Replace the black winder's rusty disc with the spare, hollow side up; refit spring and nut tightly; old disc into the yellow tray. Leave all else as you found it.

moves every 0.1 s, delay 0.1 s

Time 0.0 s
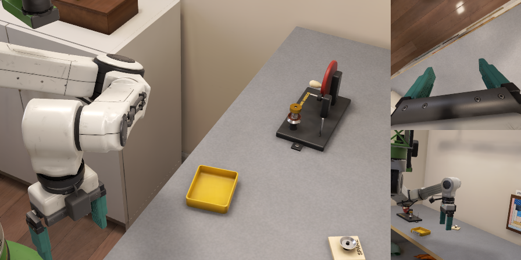C539 R453685410500600500573500568094e464659486

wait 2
R500501500e498498502
Re496496503
Re494494504
Re494493504
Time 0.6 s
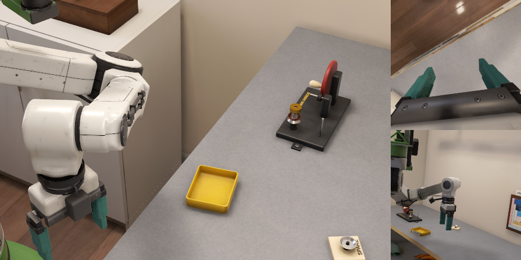C539 R453685410500600500573500568094e463657486

R500499500e495493503
Re496494503
hold
hold
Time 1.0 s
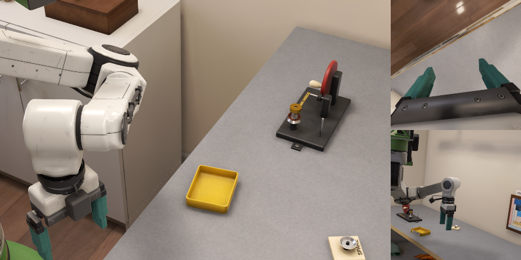C539 R453685410500600500573500568094e461655488

hold
hold
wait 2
B503503507
B508508521
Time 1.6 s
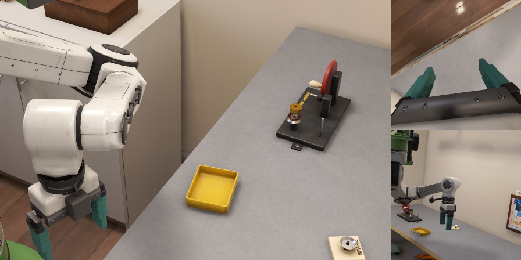C539 R453685410500600500573500568094e462655489

B513514537
B517519550
B520523560
B522526566
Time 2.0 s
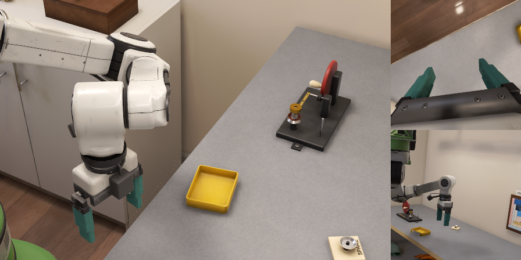C539 R475685428500600500564500577094e475655509

B523527568
B523526565
B521523559
B517519549
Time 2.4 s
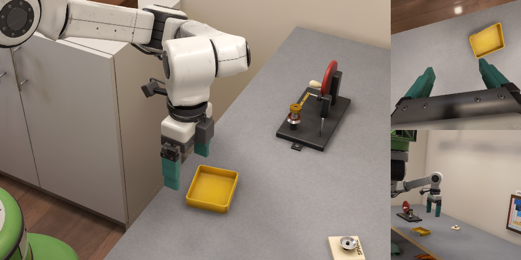C539 R505685461500600500547500588094e488655540

B512514536
B507508521
hold
hold
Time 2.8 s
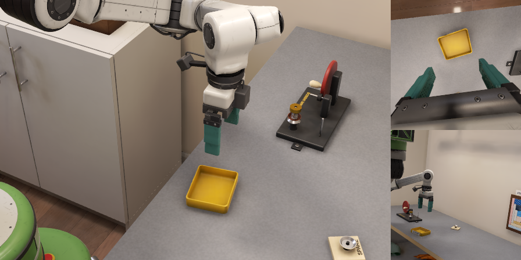C539 R516685478500600500539500592094e492655551

hold
hold
hold
R507498509500505500460
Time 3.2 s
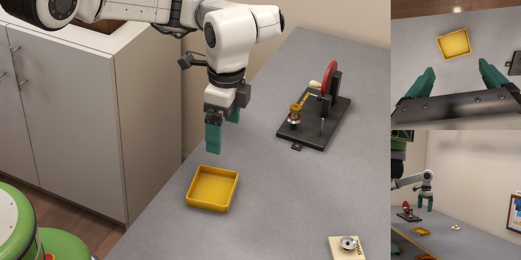C539 R516685477500600500539500592094e492655551

R515497518500513500460
R524496528500523500460e489486518
R530495535500531500500e488490515
R531494537500536500500e488496512
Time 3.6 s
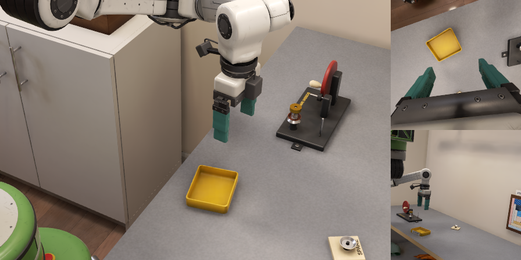C539 R526683488500600500565501576084e488650557

R529495535500539500460e491498508
R528496533500540499465e493498506
R527497531500540499500e495498504
R525498530501540499500e497499502
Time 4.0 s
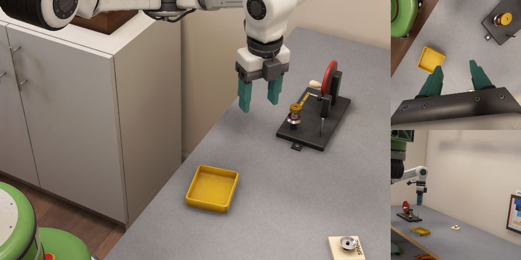C539 R538682502500600499596501528048e485649560

R525499530501540499500e499499501
R526499530500540500500e500499501
R527499531500540500500e503498499
R528502532500540499500e503498499
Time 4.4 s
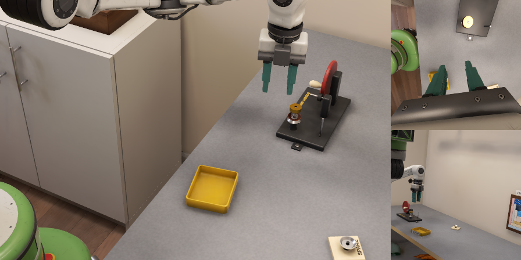C539 R549681515499600500595500470040e485649560

R528506533500540499500e504499498
R526514531500537499500e504500497
R523523526501532499500e503501497
R515525518501523499500e501503498
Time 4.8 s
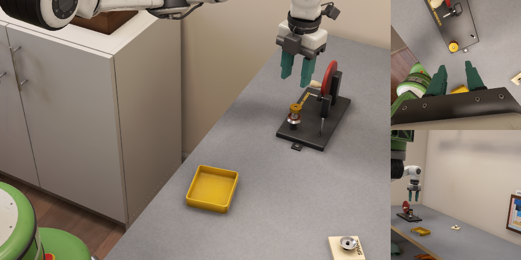C539 R561687528500600500567500426040e486648559

R508521509500514499500
R503512503500507500500
hold
hold
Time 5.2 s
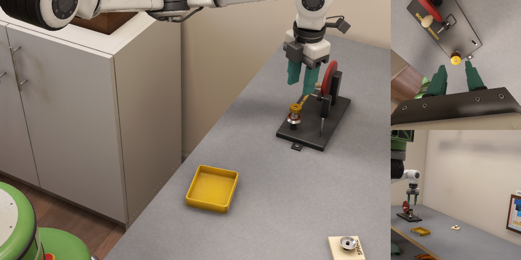C539 R563693531500600500556500417040e487649559

hold
R498507499500504499500
R497514499500508499500
R497518499500512500500
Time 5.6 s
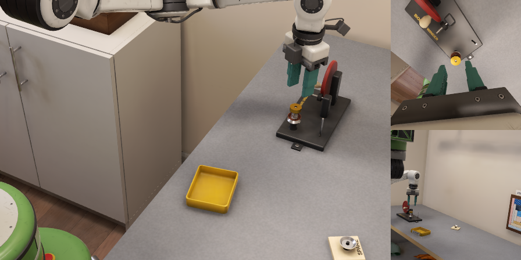C539 R562696531500600500551500414040e485651559

R498517499500514500500
R498519499500514500500
R499519500500513500500
R500518500500509500500
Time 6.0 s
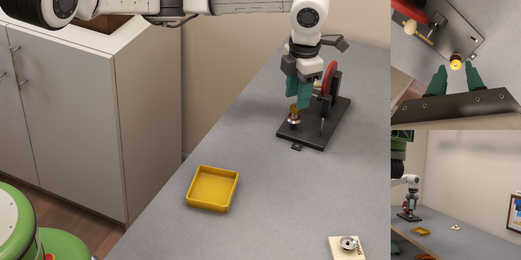C539 R562704530500600500533500406040e484653558

R500514500500504500500
R500508500
hold
R500500500
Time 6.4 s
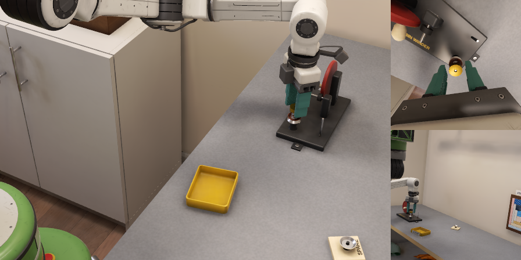C539 R562708530500600500529500404040e484654558

hold
R500499500500500500460
R500499500
hold
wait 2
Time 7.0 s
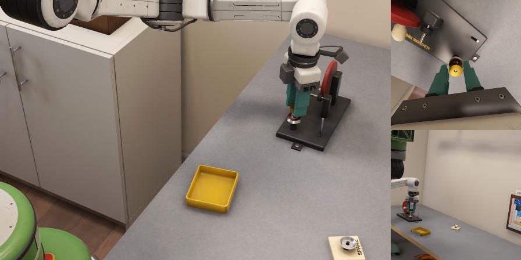C539 R562708530500600500530500404027e484654558

hold
R499500500500497500500
R499500500500478500500e499508496
R500500500500457500500
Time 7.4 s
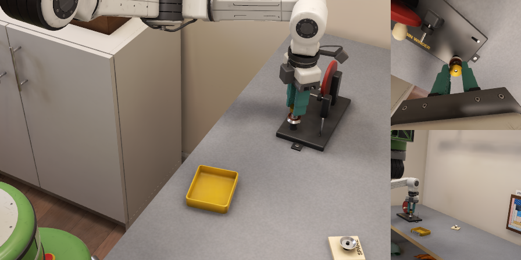C539 R562708531500600500541500409027e484656557

R500500499500447500500
R500500499500446500500e499513492
R500500499500446500500
R500499499500446500500
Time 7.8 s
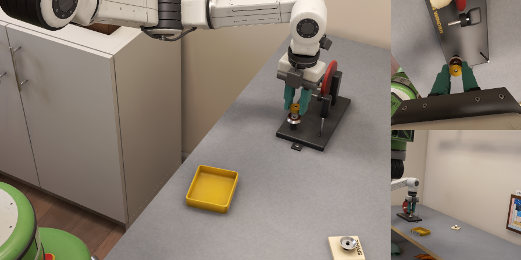C539 R562708531500600500594500465027e483661554

R500499499500446500500e499514490
R500499499500445500500
R500499499500445500500
R500499499500446500500e500507494
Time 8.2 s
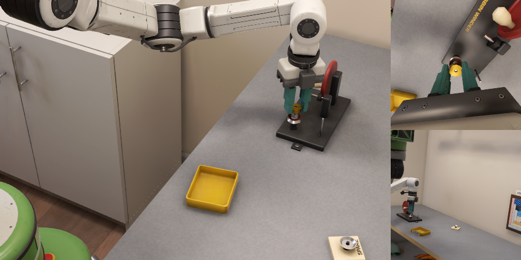C539 R562708531500600500590500544027e483666550

R500499499500446500500e500503497
R500499499500446500500e501500500
R500499499500446500500
R500499499500445500500e500501499
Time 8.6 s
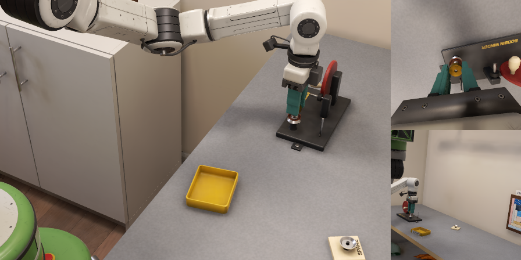C539 R562708531500600500532500595027e483667549

R500499499500445500500e500498501
R500499500500446500500e501499500
R500499500500446500500e501498501
R500499500500446500500e501499500
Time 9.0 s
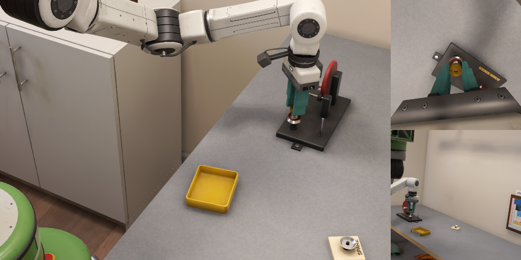C539 R562708530500600500454500589027e482667550

R500499500500445500500e501499500
R500499500500445500500
R500499500500446500500e501500500
R500499500500446500500e501497502
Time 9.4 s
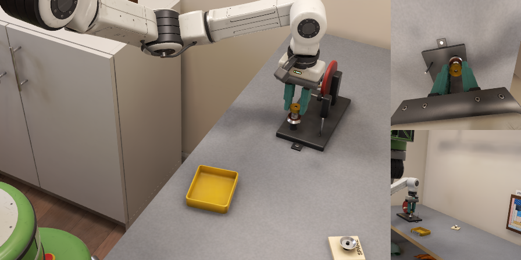C539 R562708530500600500402500519027e483668549

R500499500500445500500e501499501
R500499500500445500500e501499501
R500499500500446500500
R500499500500450500500e500499500
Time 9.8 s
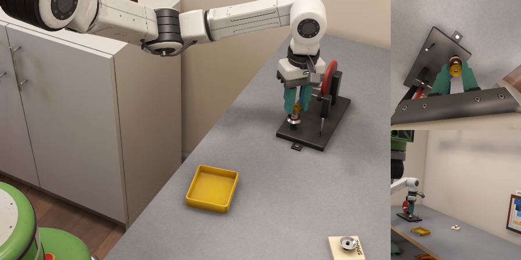C539 R562708530500600500413500450027e483668549

R500499500500468500500
R500499500500488500500
hold
hold
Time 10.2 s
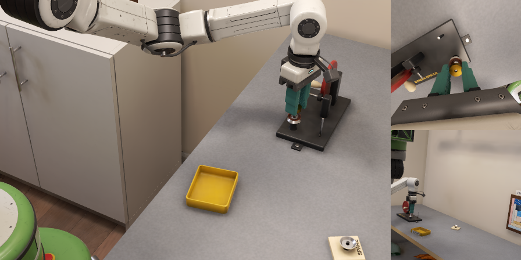C539 R562708530500600500431500428027e483667549

R500499500500500500500
hold
R500499500500500500510
R500499500500500500508
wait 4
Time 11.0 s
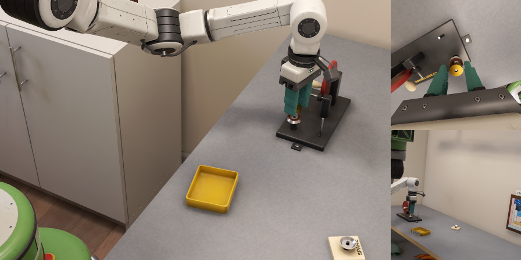C539 R562708530500600500431500428035e483667549

R499500500500512500500
R499500500500533500500
R500500500500549500500
R500500500500554500500
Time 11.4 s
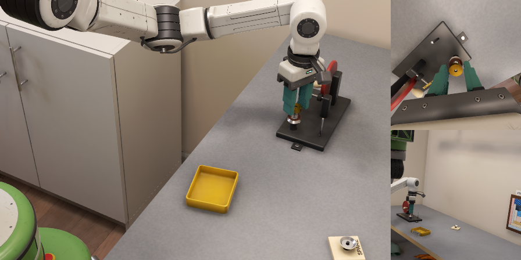C539 R562708530500600500407500462035e483664552

R500500500500554500500
R500499500500554500500
R500499500500554500500
R500500500500554500500
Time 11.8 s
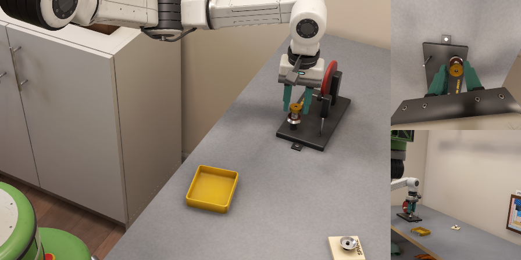C539 R562708530501600500408500540035e483658556

R499500500500555501500e500498501
R499500500500555501500
R500500499500554500500e500501500
R500499501500554500500e500500500
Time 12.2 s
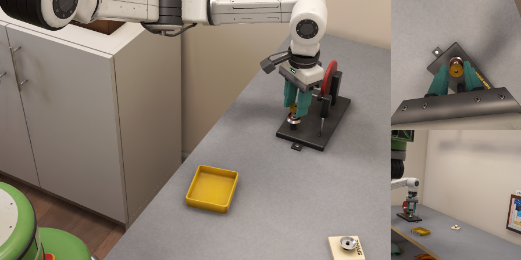C539 R562708530500600500466500594035e483657557

R500500500500555500500e500503498
R500499500500555500500e500499500
R500500499500554500500e500502499
R500499500500554500500e500500500
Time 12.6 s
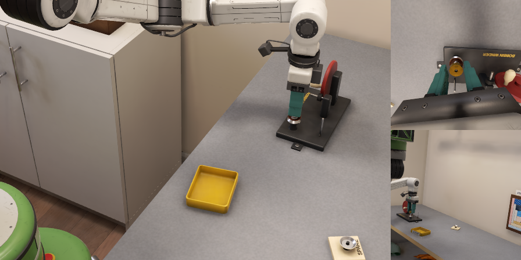C539 R562708530500600500544500590035e483657556

R500500500500555500500e500499501
R500500501500555500500e500499501
R500500500500554500500e500500500
R500499500500554500500e500501499
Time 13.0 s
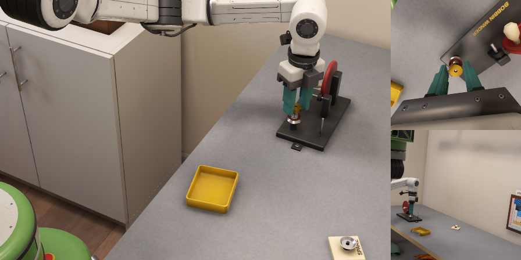C539 R562708530500600500595500531035e483657557

R499499500500555500500
R499500500500555500500e500501500
R500500500500554500500e500501499
R500501499500554500500e500503498
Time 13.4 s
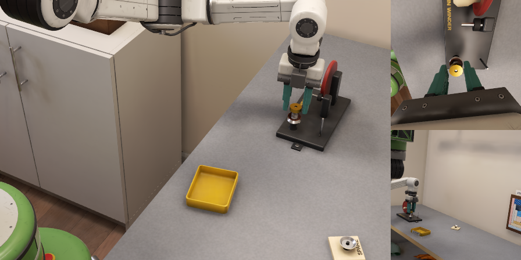C539 R562708530500600500583500444035e483657557

R500499500500555500500e500498501
R499500500500555500500
R500499500500542500500
R500499500500521500500
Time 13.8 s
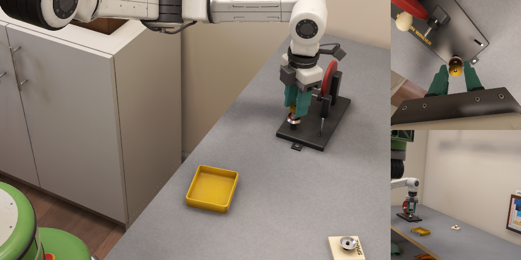C539 R562708530500600500533500406035e484654558

hold
hold
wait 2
R500500501
hold
